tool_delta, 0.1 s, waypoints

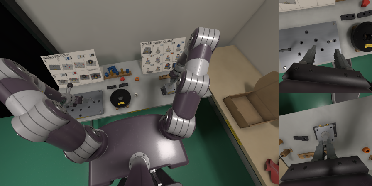R 274 724 479, 0 100 0, -98 -1 -21, 13. L -423 716 312, 6 92 38, 99 0 -15, 60. Base. Camera 882, 0 89 46, 100 0 0

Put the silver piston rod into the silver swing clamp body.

R500500514499499500487 L500499500 B500501500
